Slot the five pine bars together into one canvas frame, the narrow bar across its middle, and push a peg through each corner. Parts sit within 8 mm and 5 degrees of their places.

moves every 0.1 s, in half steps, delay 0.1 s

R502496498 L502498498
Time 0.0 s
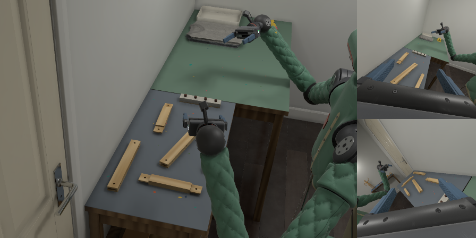C534 R580711732431516429435530570110e704793765 L536708567496526596600502503110e583796459

R502492498 L502492498
R502480498e496482503 L502480498e499484504
R502464498e498464500 L501464496e501468504
R502448498e496448503 L501448496e500454502
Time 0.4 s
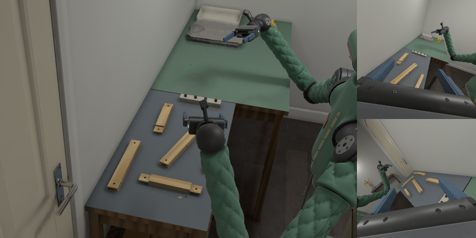C534 R580706732431516429435531570110e704790766 L536703567496526596600502503110e583793459

R504440497e495444507 L504442497e492448503
R502444498e495448507 L502446498e492452503
R502450498e495450505 L502450498e496456503
R502454498e496454501 L502456498e498458502
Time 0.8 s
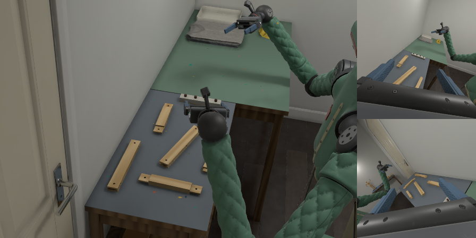C534 R580696732431516429435531570110e704780766 L536692567496526596600502503110e582783459

R501454496e496454501 L502456498e499460504
R501452496e496454501 L501454496e501460504
R502460498e499458496 L501462496e505464503
R504476497e501474496 L502478498e509478503
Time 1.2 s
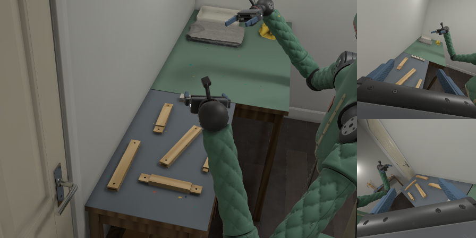C534 R580688732431516429435531570110e704771766 L536685567496526596600502503110e583774459

hold
L502498498
hold
hold
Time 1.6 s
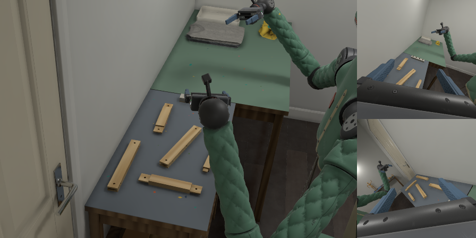C534 R580688732431516429435531570110e704770765 L536684567496526596600502503110e584773459

R501496492500500500460
R489496467504504497460
R476496439505510495460
R466496412507514495478
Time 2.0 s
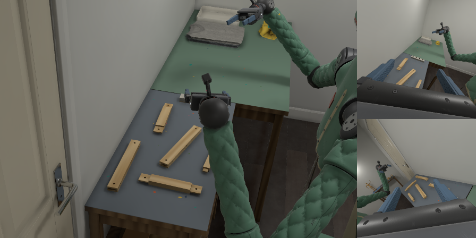C534 R577688727429518432438531572070e704767767 L536684567496526596600502503110e584773459

R459498399507514493500
R456496394509516492500
R459496399507516493500e478398550
R467496410507514495500
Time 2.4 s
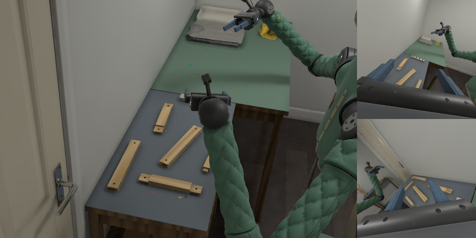C534 R568688707424526441448529580062e703750776 L536684567496526596600502503110e584773459

R474496427505510495500e474408539
R478496441505510495500e475406534
R479498445503510495500e457440521
R479496443504508497500e417504499
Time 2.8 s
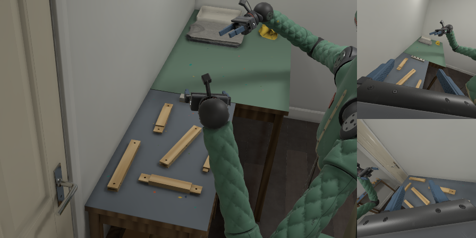C534 R563688693420530448455528585062e697733783 L536684567496526596600502503110e584773459

R479496443504508497500e383556478
R476496441505508495500e374560474
R473500433505510493500
R469502424505512493500
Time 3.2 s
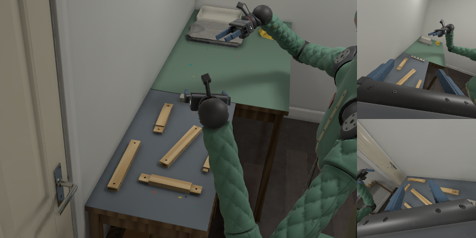C534 R557688681419535453461527588062e674742779 L536684567497526596600502503110e583773459

R468504414507514495500
R464508403507514495500
R459516397507516493500
R459526399507516491500
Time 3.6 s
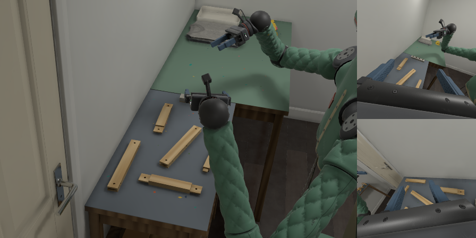C534 R548691660416541465473524593062e643746768 L536684567496526596600502503110e584773459

R462532401509516492500e365498431
R462540405509514492500e381498430
R465546410507514493500e397510426
R465556410505514493500
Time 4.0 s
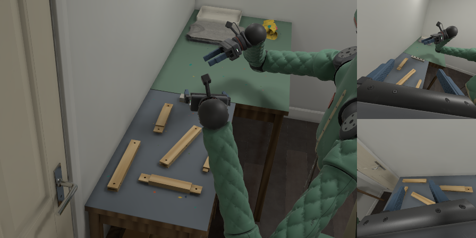C534 R540700640415547477484520597062e617746753 L536684566496526596600502503110e584773459

R468560416507514493500
R468566418507512493500
R469570422505512493500
R472574426505512493500e454532426
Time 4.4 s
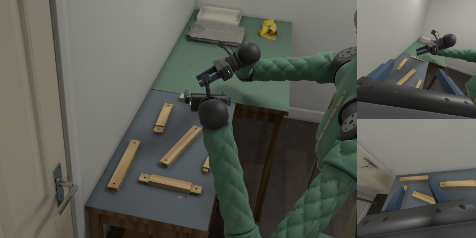C534 R532715623416552486494516598062e602752736 L536685566496526596600502503110e583773459

R472576426505512493500e453496447
R472574426505512495500e446450468
R472576426505512495500e439422475
R472574428505512493500e436416468
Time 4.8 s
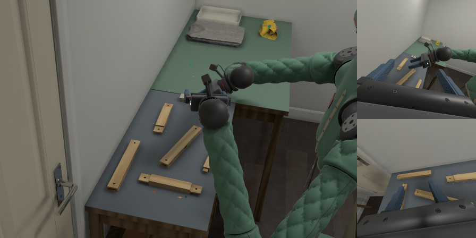C534 R527729609417555495503513599062e591745727 L536685567496526596600502503110e583773459

R472574428505510493500e434412456
R472574426507510493500e432410442
R472574428507510493500e434414432
R474574425505512493500e434412417
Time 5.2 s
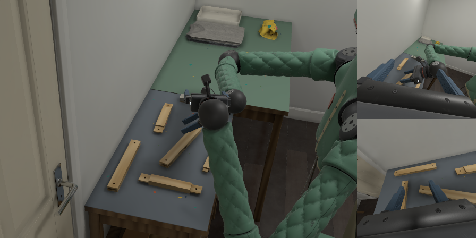C534 R520745594419559505511508599062e577726716 L536684566496526596600502503110e583773459

R474574427505512493500e437410409
R474572427505512493500e443426400
R472572426505510493500e452448390
R472572426505510493500e462480393
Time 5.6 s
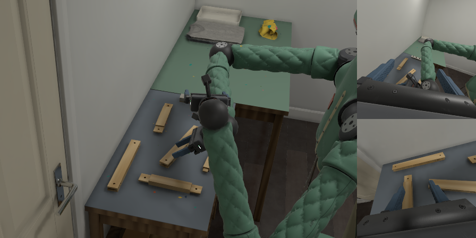C534 R514761578423562514520503598062e565711696 L536685566496526596600502503110e583773459

R475570435503510493500e473508397
R484564452503508495500e481508420
R492544475502504498500e487492447
R498520490e494494475
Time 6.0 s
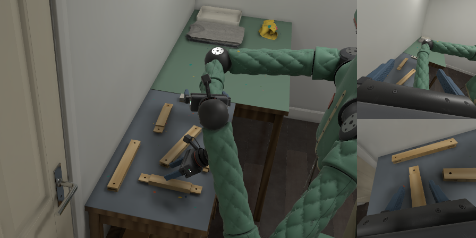C534 R509774568426564520526499597062e561709679 L536685566497526596600502503110e583773459

Re498502488
hold
hold
R502496502
hold
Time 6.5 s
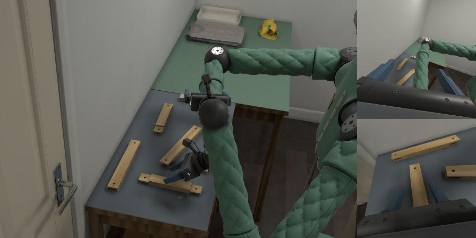C534 R509775568426564520526500597062e560708679 L536684566496526596600502503110e583772459

hold
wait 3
R504494501
hold
hold
